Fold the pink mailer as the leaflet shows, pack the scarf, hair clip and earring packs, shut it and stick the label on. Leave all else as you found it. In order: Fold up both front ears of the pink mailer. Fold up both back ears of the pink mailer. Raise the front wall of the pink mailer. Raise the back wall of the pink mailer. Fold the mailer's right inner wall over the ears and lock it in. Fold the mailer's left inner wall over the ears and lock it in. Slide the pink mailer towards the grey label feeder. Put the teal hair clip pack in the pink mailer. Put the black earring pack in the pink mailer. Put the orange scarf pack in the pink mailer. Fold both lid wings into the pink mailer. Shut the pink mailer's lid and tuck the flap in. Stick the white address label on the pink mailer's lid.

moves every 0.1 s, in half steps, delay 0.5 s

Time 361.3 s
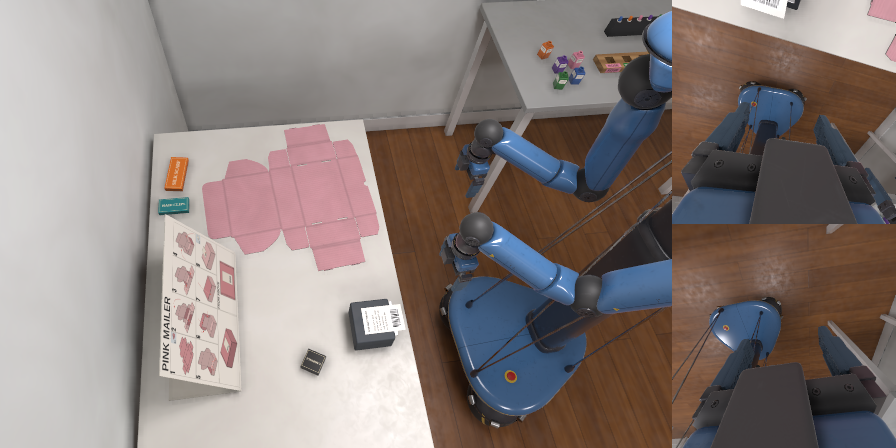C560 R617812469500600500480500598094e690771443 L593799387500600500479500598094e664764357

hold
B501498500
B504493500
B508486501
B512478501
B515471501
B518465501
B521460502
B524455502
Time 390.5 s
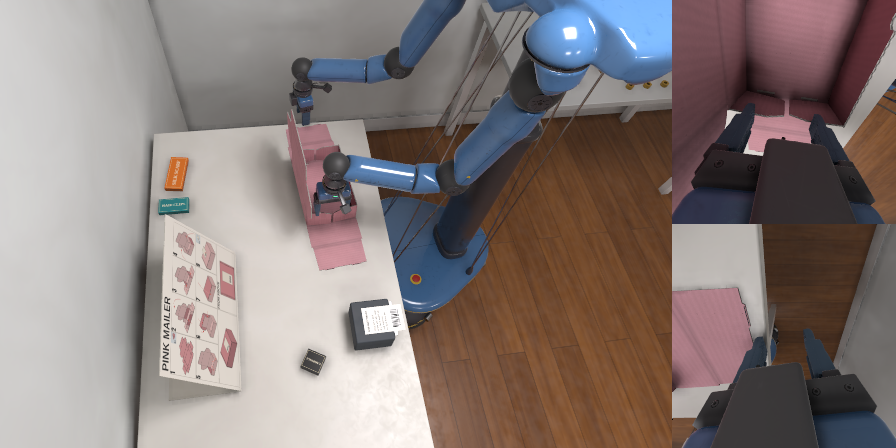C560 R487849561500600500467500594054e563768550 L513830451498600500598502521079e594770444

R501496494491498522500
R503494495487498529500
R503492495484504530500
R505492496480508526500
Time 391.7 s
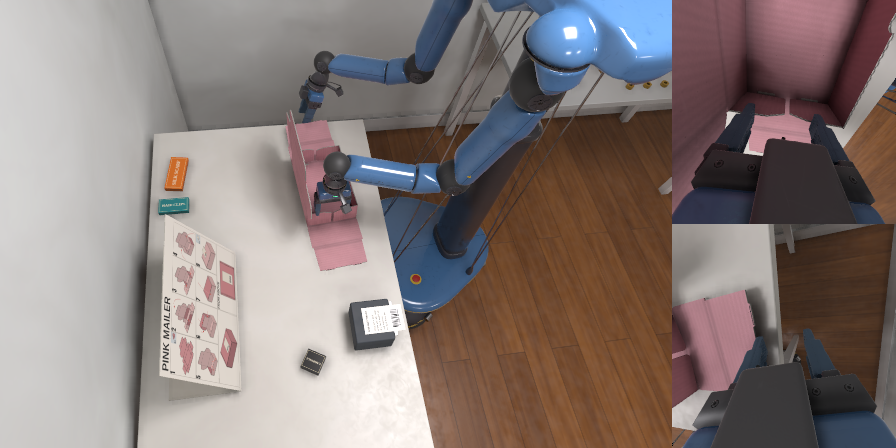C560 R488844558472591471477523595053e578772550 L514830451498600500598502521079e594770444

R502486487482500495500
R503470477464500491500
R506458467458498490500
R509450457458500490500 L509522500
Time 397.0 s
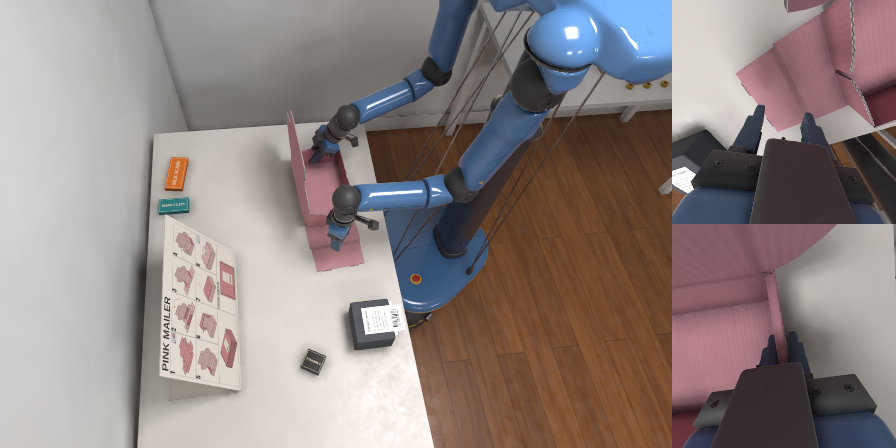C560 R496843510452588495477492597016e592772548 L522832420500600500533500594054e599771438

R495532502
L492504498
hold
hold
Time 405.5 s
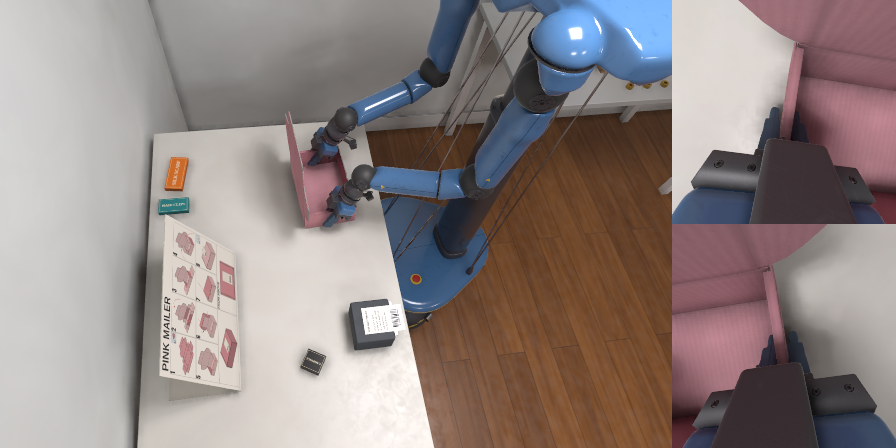C560 R495845509453588495476493597015e590772547 L510845448455588484478507597016e610772443

R507488504496502500500 L500490504503500504500
R513474505496500503500 L511476501504500502500
R518462505 L519462503504500502500
R527448505499500502500 L527450505
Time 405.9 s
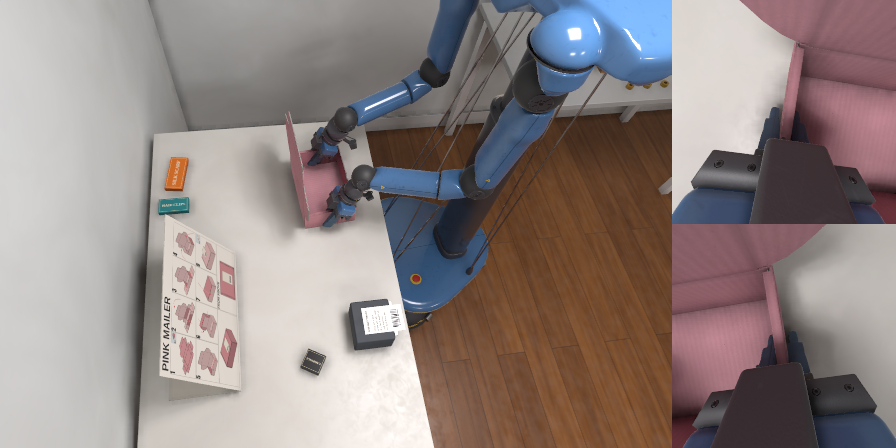C560 R496845509454589493477495597015e591773547 L510845449455588486478504597016e611773443

R533438506 L533440506
R534436508 L534434508
R538436504501498498500 L533436506500494500500
R559442485504494488500 L531450487499462497500
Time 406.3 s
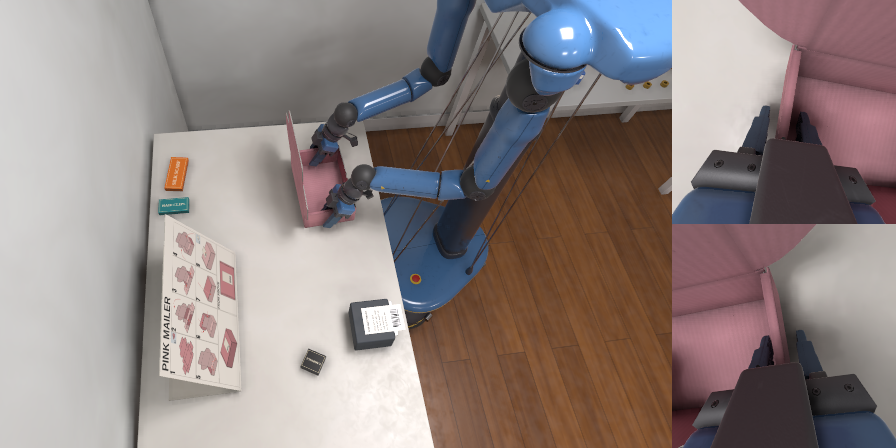C560 R498841510455589490478500598039e596772550 L510841450455589490478500598040e615773442

R581454465507490479500 L533464467499430493500
R595470446507488477500 L536468447497422492500
R599484434507490479500 L546470432497426492500
R599492430507490479500 L555468420499432493500
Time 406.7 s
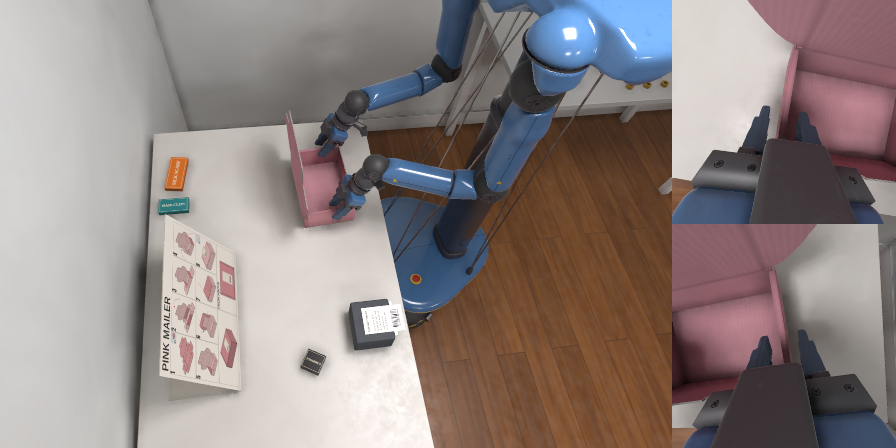C560 R505827511454588490478500598039e604771554 L518827451454588490478500597040e623772440

R599496425506490480500 L562468415498438495500
R600496423505492482500 L566470410498444495500
R601496426506492480500 L568472407498448495500
R600492428506490480500 L571472406496452495500
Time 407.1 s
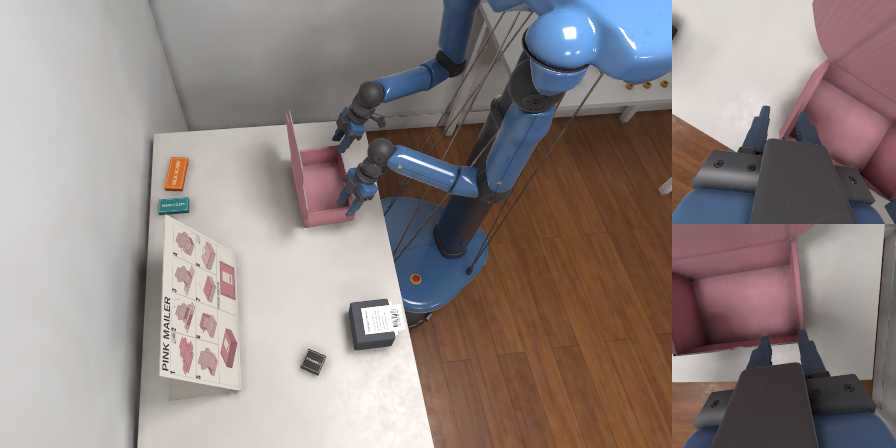C560 R524818502468594491471499596039e603771559 L526818442469590470435503576040e622772440

R595492434506490480500 L574472405496454495500
R560494459 L574472405497456496500
L574470405497460496500
R504502497 L578472405497462496500
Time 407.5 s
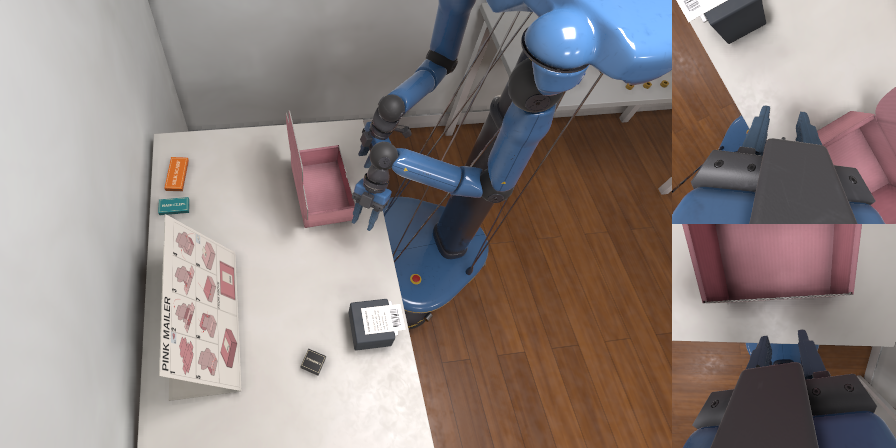C560 R545816487481598494465499593039e595772557 L540811424489591460408506539040e625772441

L580472406496462498500
L578472405496466498500
L580472402495468497500
L582474403495468497500
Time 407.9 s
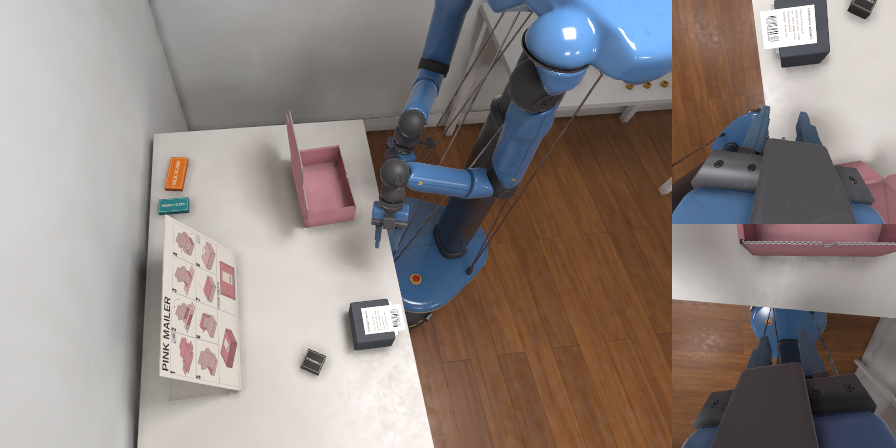C560 R561815475491600497460499591039e591772552 L556805403505590457401509506040e628771445

L582472403496470498500
L583472403496470498500
L585472404496472498500
L585472404496474498500
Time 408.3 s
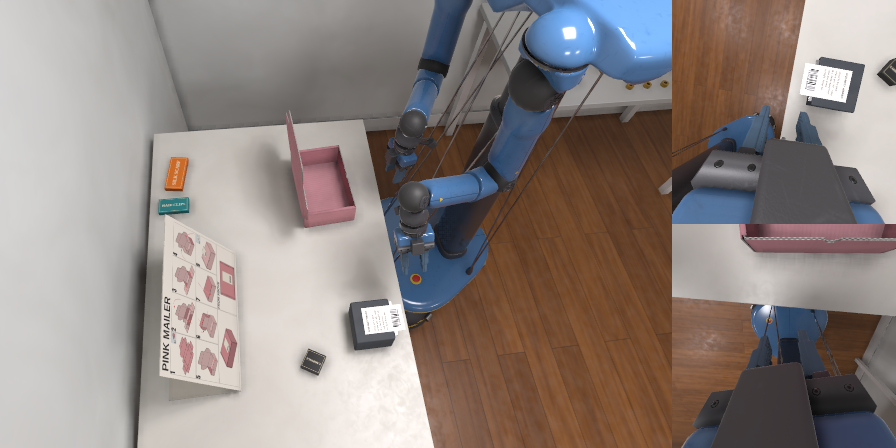C560 R561815476492600496460500592039e591772552 L573798382518590459403510479040e624772449

L586472403496474498500
L588470404494474499500
L589470406494476499500
L589470406496476498500
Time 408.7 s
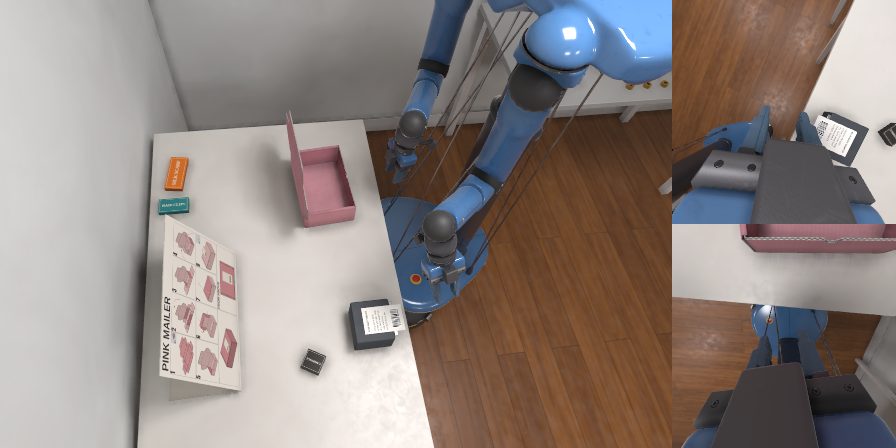C560 R561815475492600496460500592039e591772552 L592792361528589463410510456040e615772442

L590470404496476498500
L590470404496478500500
L591468407496480500500
L592466408496480500500
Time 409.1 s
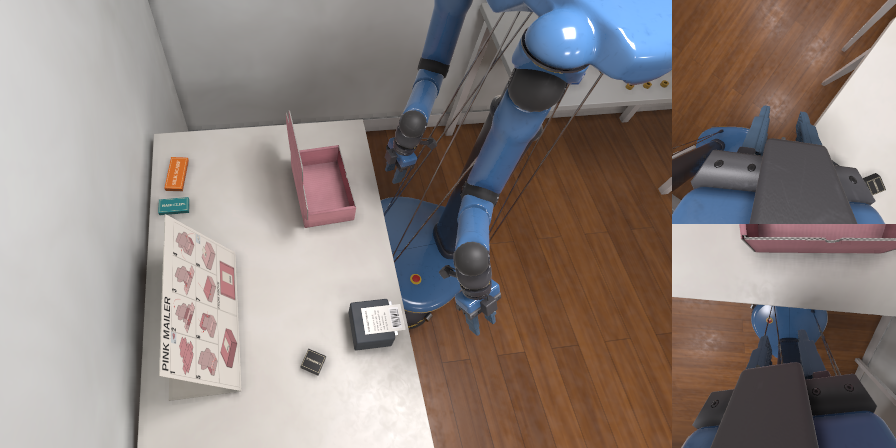C560 R561815475492600496460500592039e591772552 L611786341535588467421508439040e611771426

L592466408496478500500
L591466410496478500500
L591464410494480499500
L593462411493480501500
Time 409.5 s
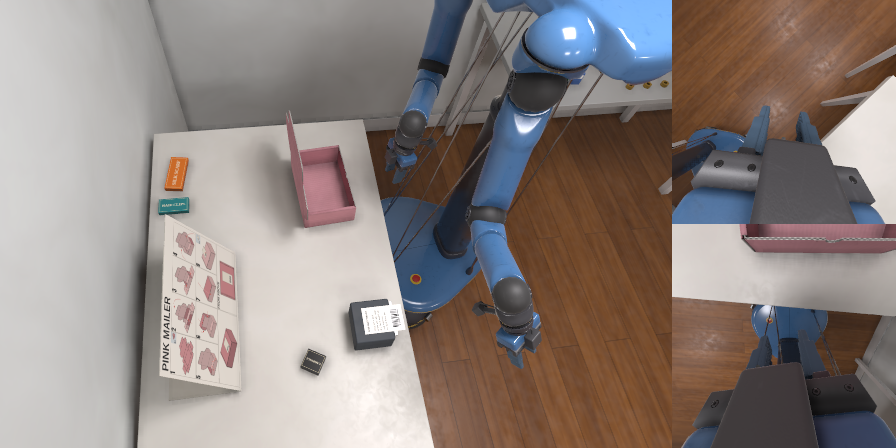C560 R561815475492600496460500591039e591772552 L630779320540587472433507426040e613765405

L592460413495480502500
L589460415496480500500
L583462421496482500500
L555474450496488500500
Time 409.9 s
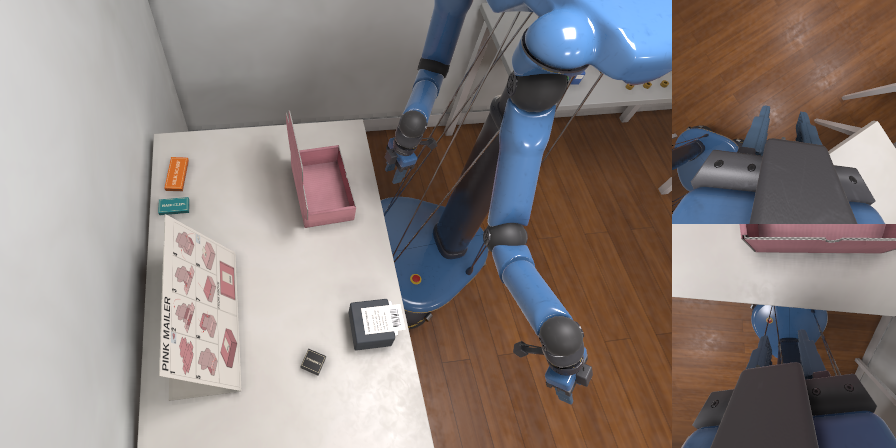C560 R561815475492600496460500591039e591772552 L650772300544586477446505416040e620752385

L521488481
L504496497
hold
hold
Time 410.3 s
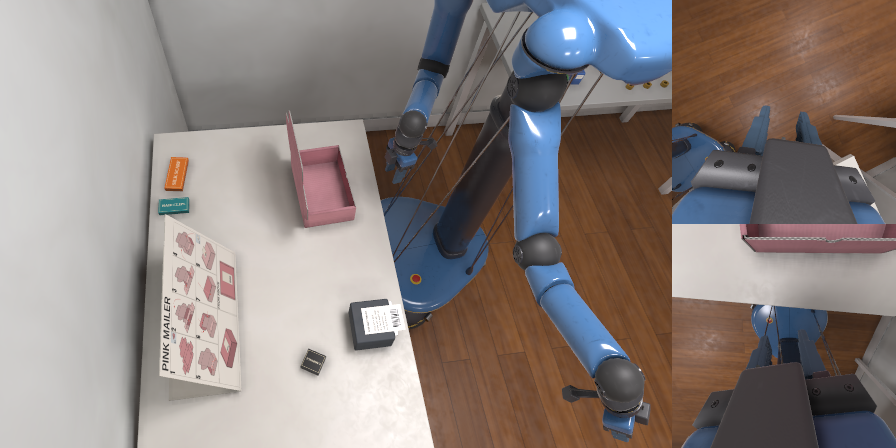C560 R561815475492600496460500591039e591772552 L669764282547586481460502408040e629731367

hold
L503500499
L507498499
R500498500 L507498499
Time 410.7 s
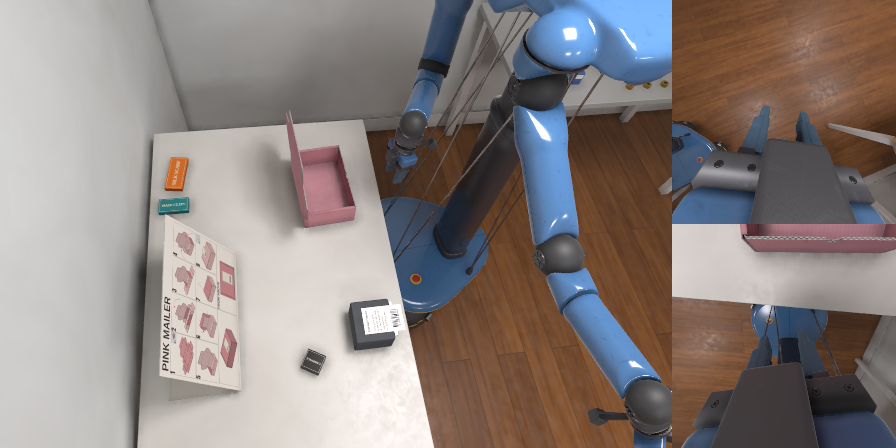C560 R561815475492600496460500592039e591772552 L674762277548586482463500407040e631728365

hold
L500498500
hold
hold
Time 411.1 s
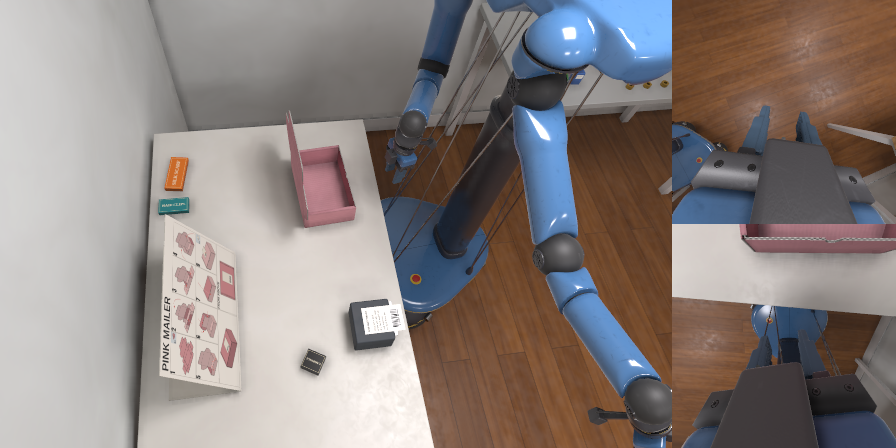C560 R561815475492600496460500592039e591772552 L674762277548586481463500407040e631728365

B500498498
B500491489
B500479474
B499465459
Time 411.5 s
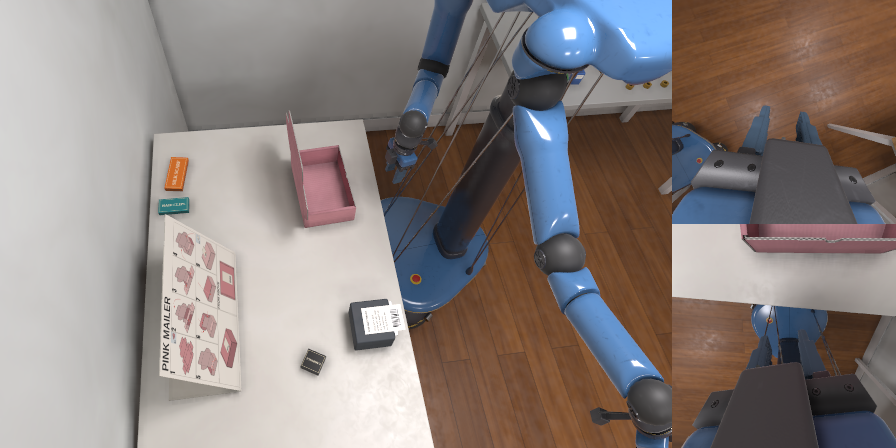C560 R561815475492600496460500592039e591772552 L675761277548586481463500407040e631727365

R496500512 B498454447
B497448438
R499500511498500499500 B497445433
R503498504 B496444433
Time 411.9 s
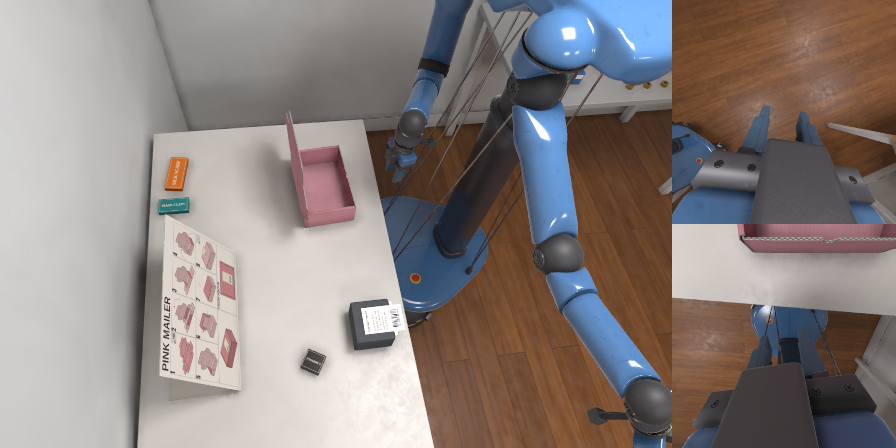C560 R561815478491600497462499592039e592772557 L670763277547586481461501408040e625727368

B496448437
B497455445
B498465456
B499476469
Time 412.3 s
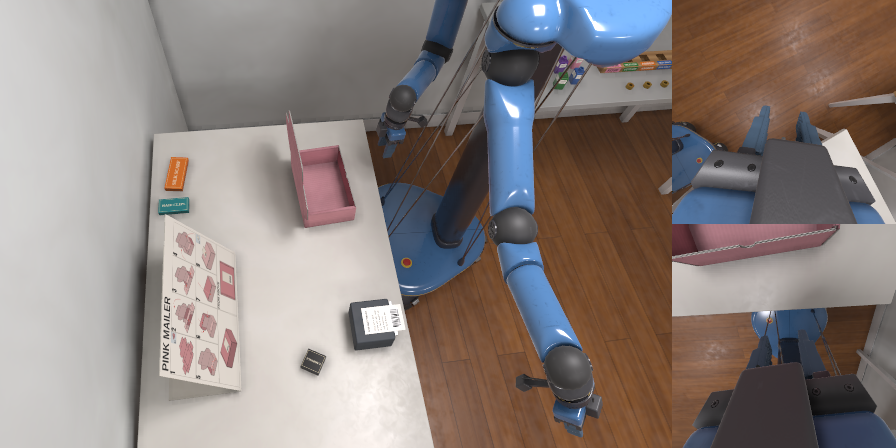C560 R554815511491600498478500598039e600772583 L627761294544586472446500416040e597727392

B500489485
hold
B500500500
B500499498
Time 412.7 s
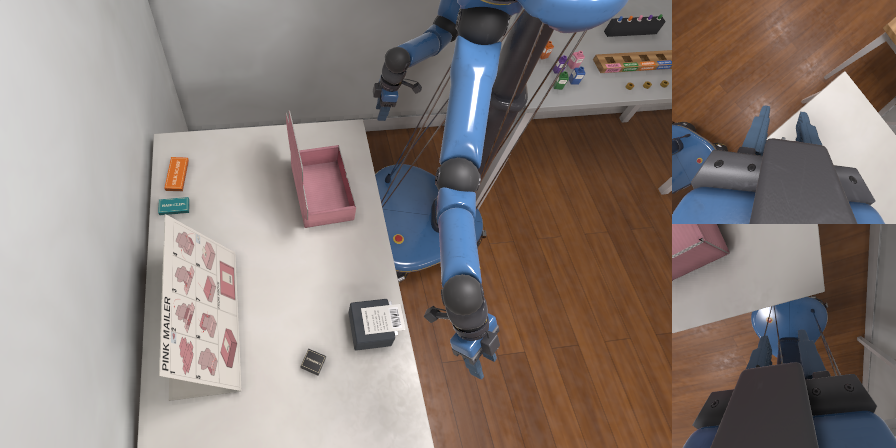C560 R555815546491600499497500600039e612772607 L586761320538586464431500427040e576727419

B500497496
B501495495
B500494494
B500493493
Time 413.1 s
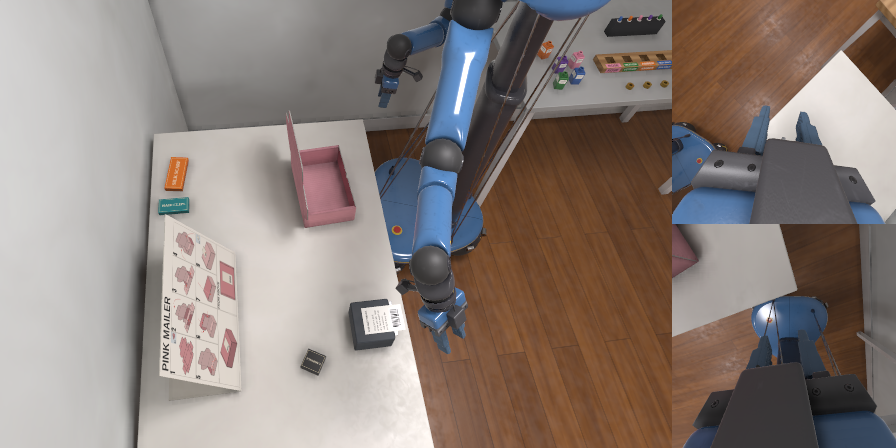C560 R556815553491600500501500600039e614772610 L578761325536586463428500430040e574727423

B500493493
B500493492
B500493491
B500493490
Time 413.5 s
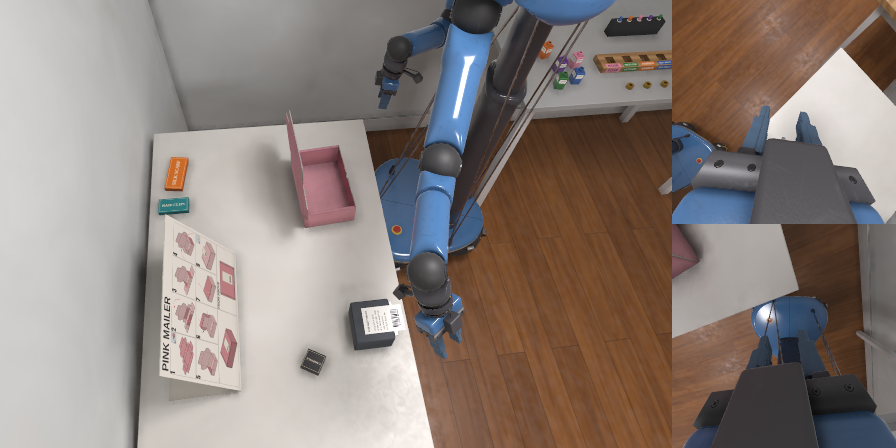C560 R556815554491600500502500600039e615772611 L575761326536586463427500431040e572727425

B500492490
B500490489
B500490488
B500490488
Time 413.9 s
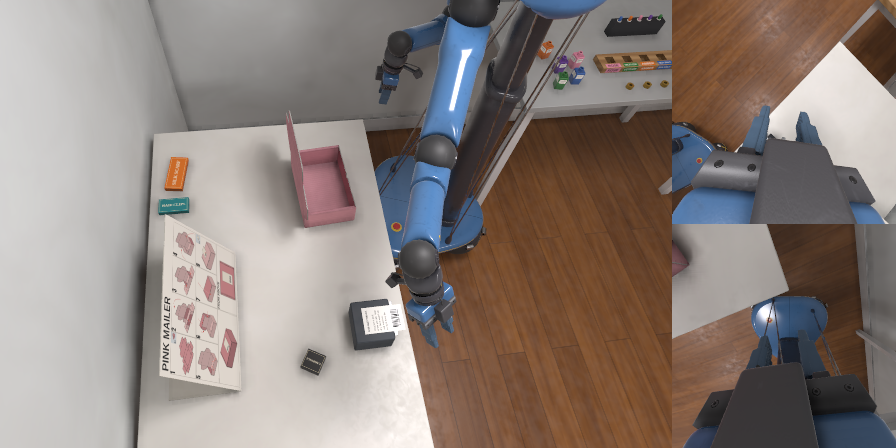C560 R557815559491600501505500600039e618772614 L570762331535586462426500433040e569727429

B500490488
B500490487
B500490487
R500500500 B500489487
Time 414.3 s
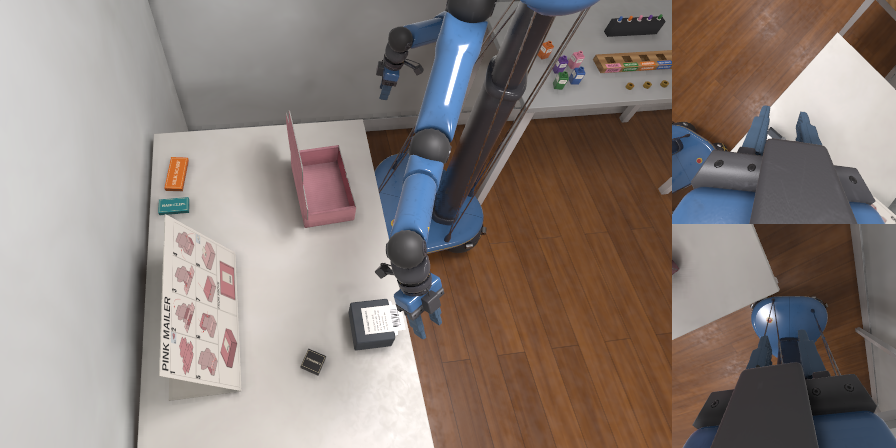C560 R558815565491600501508500600039e621772618 L564761336533586461424500436040e566727435

B500489488
B499490488
B499490488
B500490488
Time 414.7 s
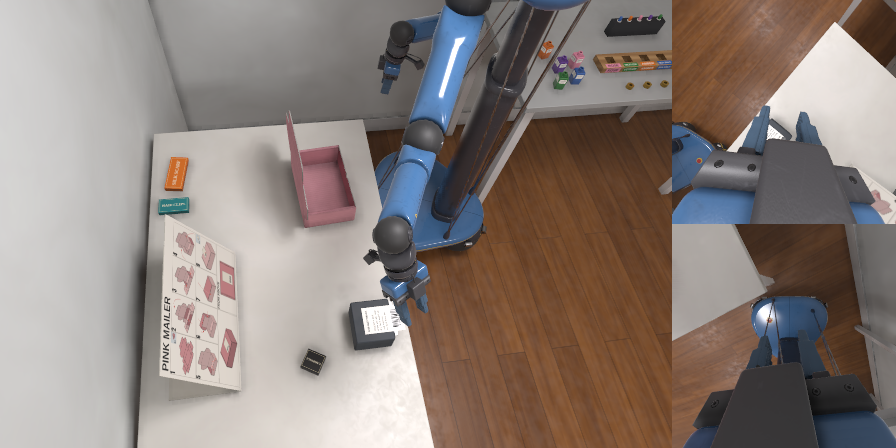C560 R559815572491600501512500599039e624772623 L556761343532586459421500439040e563727442

B500491489
B500491489
B500492490
B500492490
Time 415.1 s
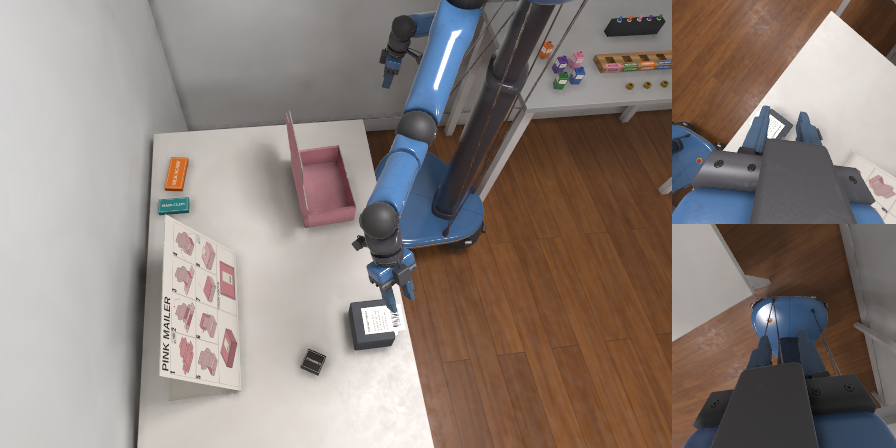C560 R561815579491600501516500599039e628772627 L550761351530586458419500442040e560727449

B500493491
B500493492
B500495494
B500495494
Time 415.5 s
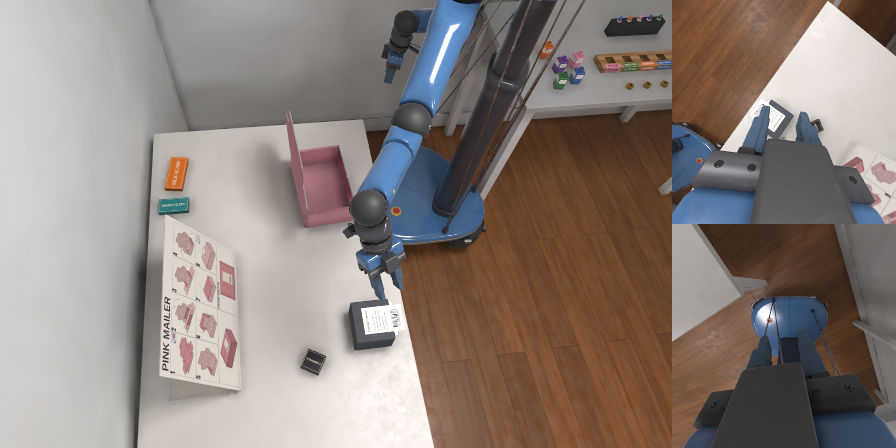C560 R563815585491600502519500598039e632772631 L544761357529586457417500445040e557727455

B500496495
B500497496
B500498498
B500499498
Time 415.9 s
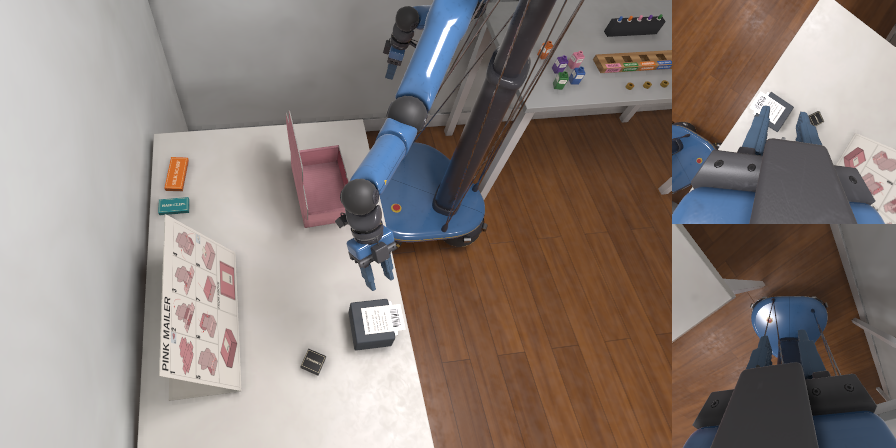C560 R565815589491600502522500598039e634772633 L539761362528586456415500447040e555727459

hold
hold
hold
hold
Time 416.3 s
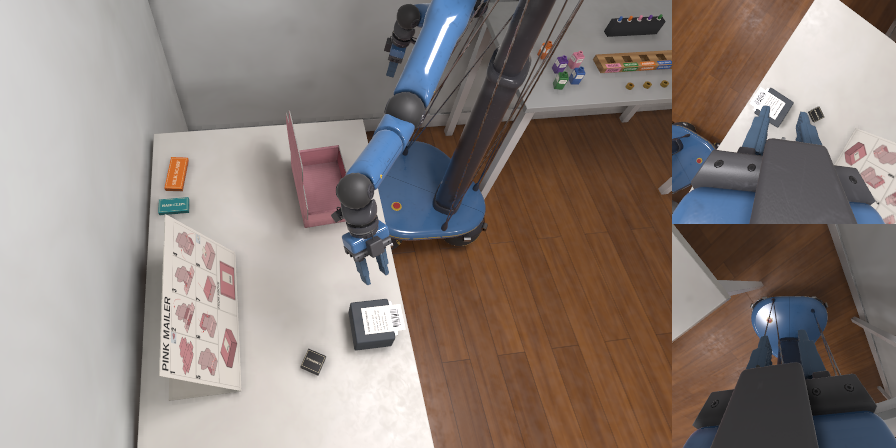C560 R566815592491600502523500597039e636772635 L537761365527586456415500448040e554727462

hold
hold
hold
hold
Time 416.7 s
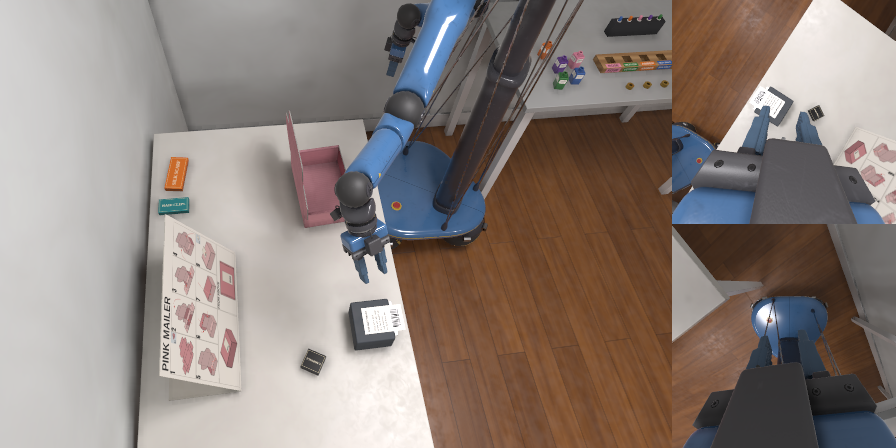C560 R566815592491600502523500597039e636772635 L536761365527586456414500448040e554727462

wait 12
L491506540500512500535
L483510581500522500500
L479514602501526498500
L476514612501530498500
L475518618503532499500
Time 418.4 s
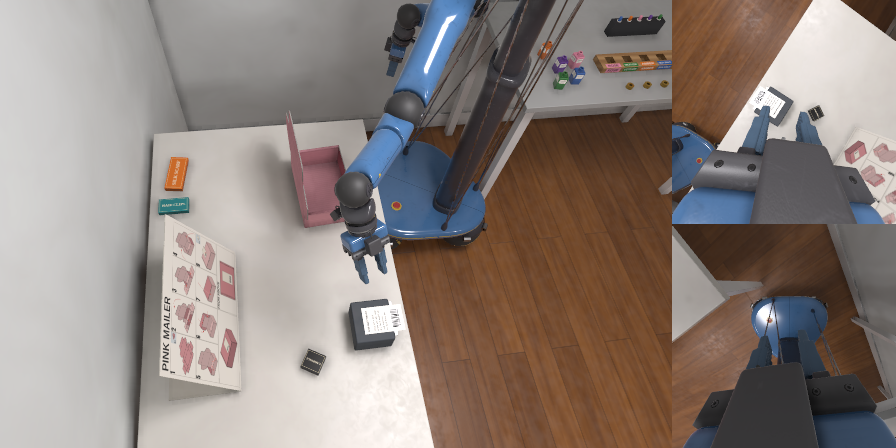C560 R566815592491600502523500597039e636772635 L536761365527586456414500448040e554727462

L474518620503532499500
L474518620503534499500
L474518620503534499500
L474518620500532500500
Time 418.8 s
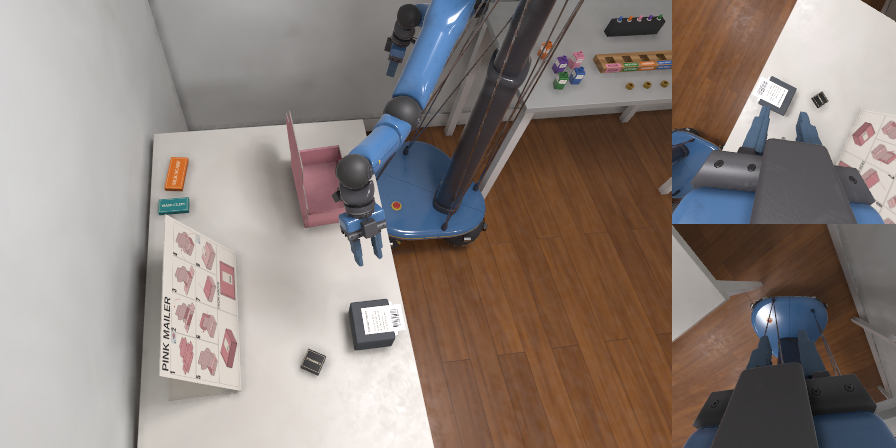C560 R566815592491600502523500597039e636772635 L533764382520586452407501463045e557747478

L474518620500532500500
L474518621503534499500
L474518621503534499500
L474518620503532499500
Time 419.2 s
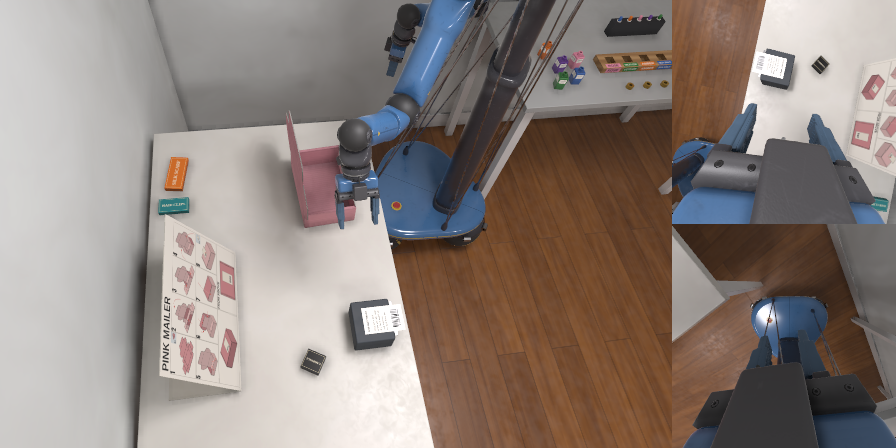C560 R566815592491600502523500597039e636772635 L527767409507586450401501488075e562761496

L476518620503532499500
L475518622502534501500
L475518622502534501500
L475518622501534498500
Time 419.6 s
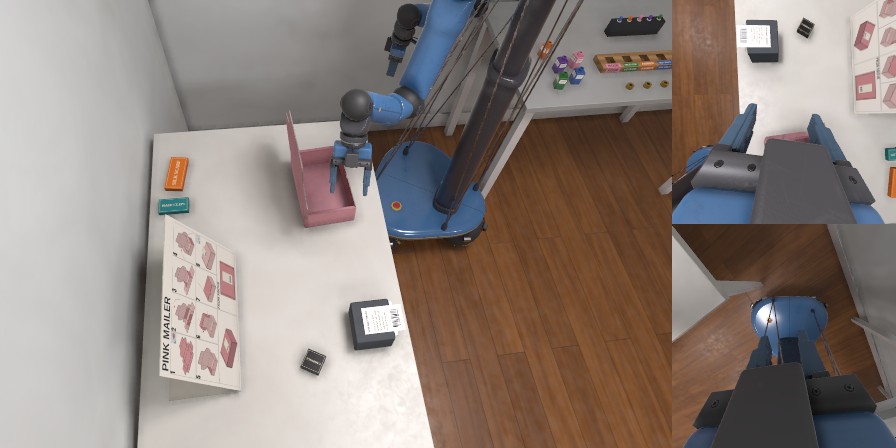C560 R566815592492600502523500597039e636772635 L521771435495586449401501513075e570769514

L474518621500534500500
L474518621502534501500
L475518622502534501500
L477520623502536501500
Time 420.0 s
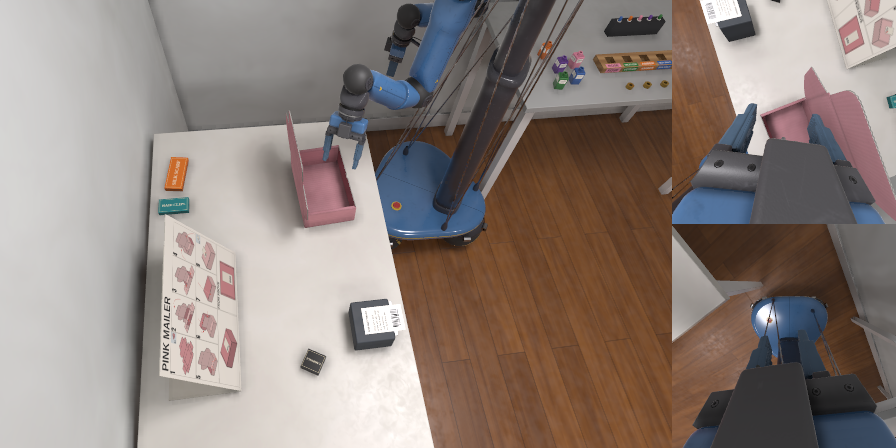C560 R566815592492600502523500597039e636772635 L516775462482586453407501537075e580772528

L477518623502536501500
L477518623503534499500
L475518622503534499500
L475520622502536501500
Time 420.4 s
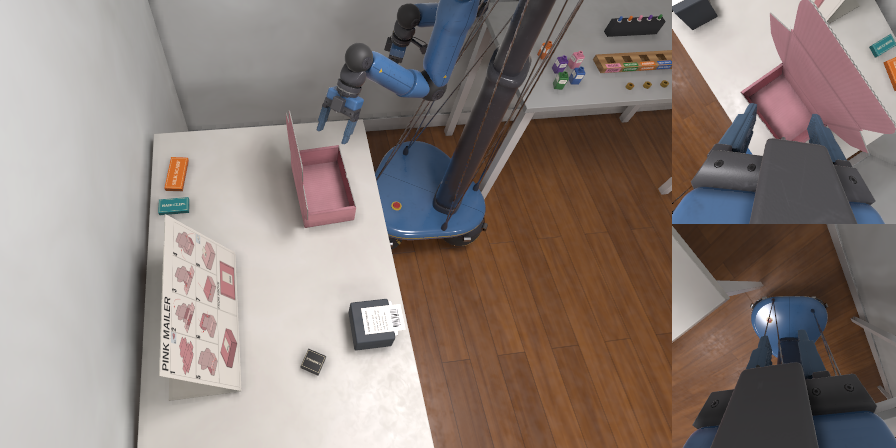C560 R566815592491600502523500597039e636772635 L510779488471586458419502559075e592772534

L477520623502536501500
L478518626502536501500
L478516626502536501500
L479518624502536501500
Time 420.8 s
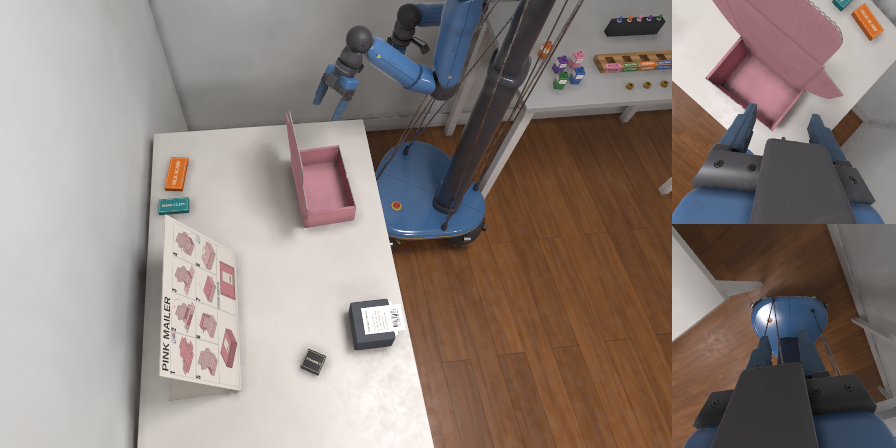C560 R566815592491600502523500597039e636772635 L505783515462586467437502578075e597772532

L478518626503536499500
L478518626503534499500
L481518625502534501500
L481518625502536501500
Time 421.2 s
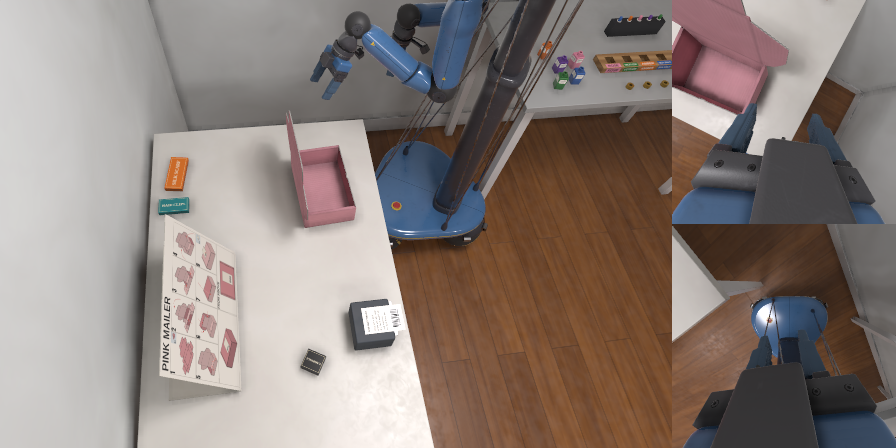C560 R566815592491600502523500597039e636772635 L500787542454586479460502592075e593772531

L481518625502536501500
L482518626502536501500
L482518626502536501500
L486512596502528501500
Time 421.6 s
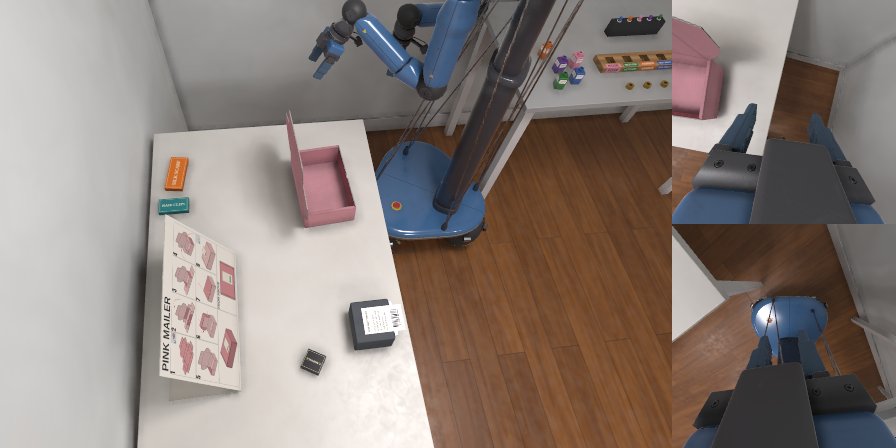C560 R566815592491600502523500597039e636772635 L495791569450586491485501599075e585772535

L494504546
L499500511503504499500
hold
hold
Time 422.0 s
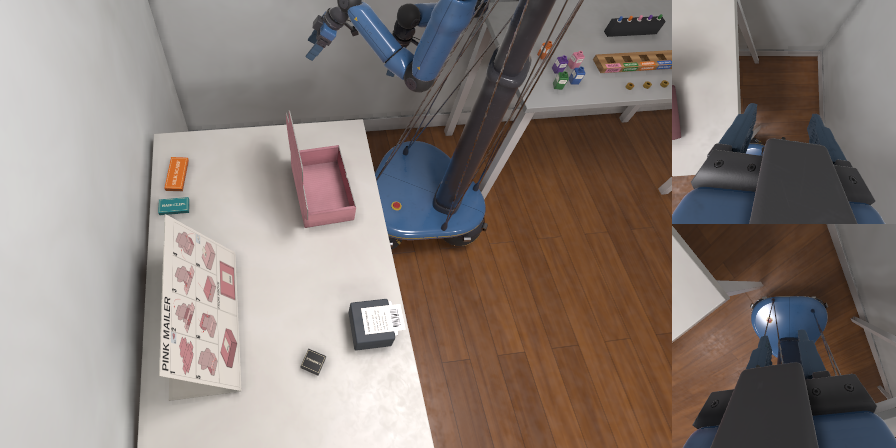C560 R566815592491600502523500597039e636772635 L491795597449586505512501599075e576771544

B500501502
B499504509
B498509518
B497514528
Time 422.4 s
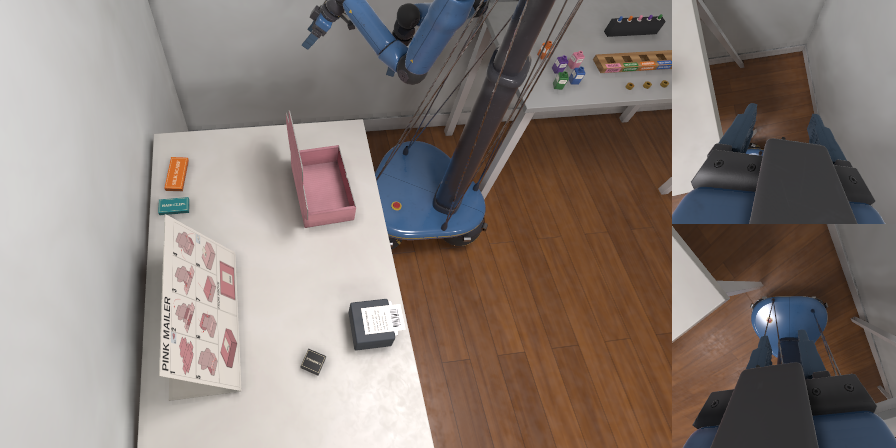C560 R566815592491600502523500597039e636772635 L490796606450586511521500598075e574770547

B497519537
B496522545
B494526553
L500500500 B493529560
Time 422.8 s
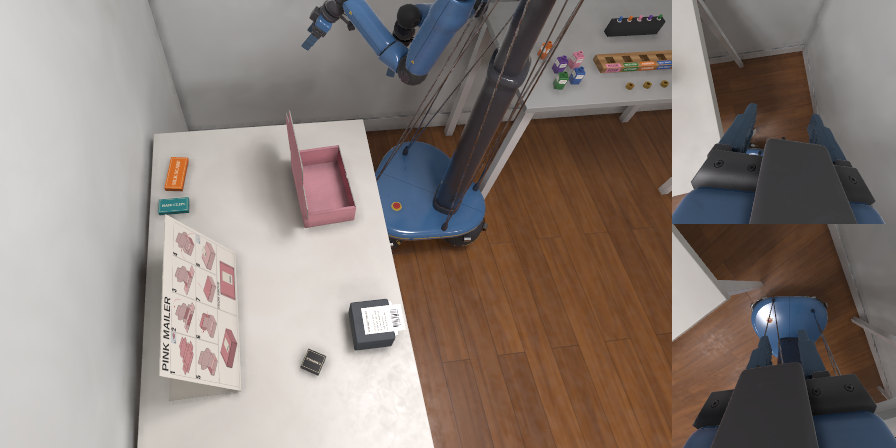C560 R565815590491600502521500598039e634772633 L489796603450586510519500598075e574770543

B493532566
B492533570
B491535574
B491537577
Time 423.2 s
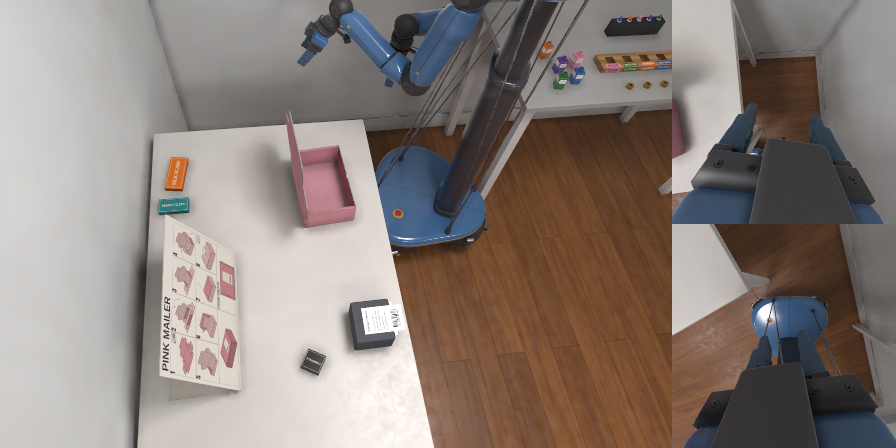C560 R562815573491600501509500600039e624772623 L485796576449586504507500600075e577770526

B491538578
B491538578
B491537577
B491536575
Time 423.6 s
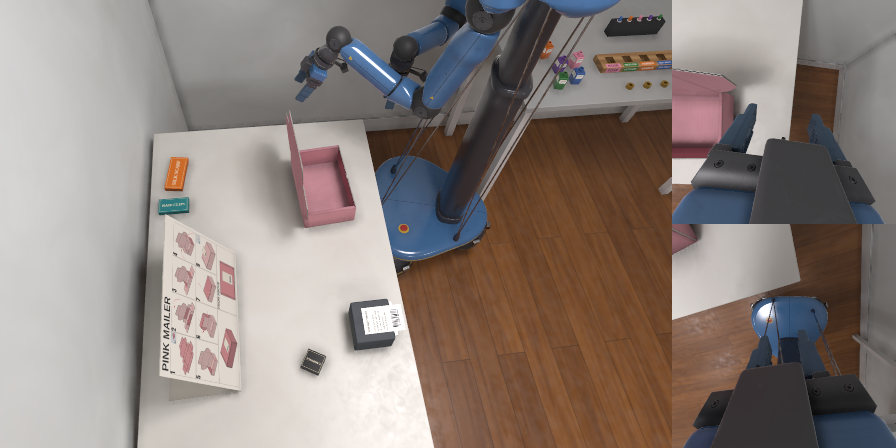C560 R562815545491600499488500599039e611772606 L485796532449586493486500599075e587770501

B491534573
B492532568
B494530562
B495527556
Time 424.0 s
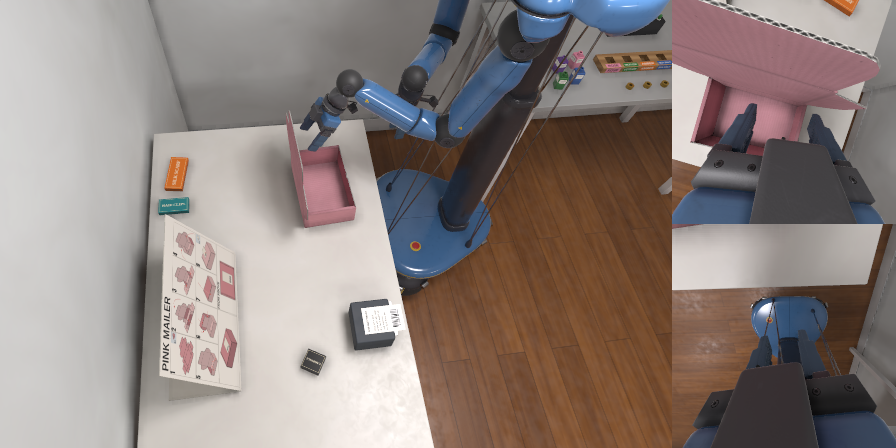C560 R569815512492600497465500594039e602772584 L498796481453586481463500593075e603770476

B495523549
B496520540
B497516532
B498511523
